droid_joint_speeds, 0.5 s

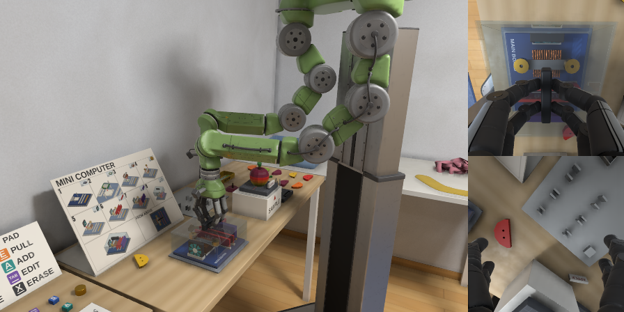R joints 20 -39 60 72 144 113 -143, 364 -300 119, 2 1 -100, -8 -100 -1, 126, tips 18 -84 140, 18 84 141, -18 84 141, -18 -84 140. L joints -31 -3 36 60 143 113 -56, 444 -17 102, 0 0 -100, 65 -76 0, 8, tips 19 12 146, 18 -12 146, -18 -11 146, -18 13 146. Torso joints 839. Base. Camera 728 961 616, -33 -90 -28, -94 34 1

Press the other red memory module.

[0.00, 0.01, 0.00, -0.01, 0.00, 0.00, 0.00, 0.00, 0.000, 0.000, 0.000, 0.000, 0.000, 0.000, 0.000, 0.000, 0.000, 0.000, 0.000, 0.000, 0.00, 0.03, -0.05, -0.03, 0.04, -0.07, 0.03, 1.00, 0.000, 0.034, 0.018, 0.000, -0.047, 0.025, 0.000, -0.043, 0.023, 0.000, 0.036, 0.016, 0.000, 0.000, 0.000, 0.000]
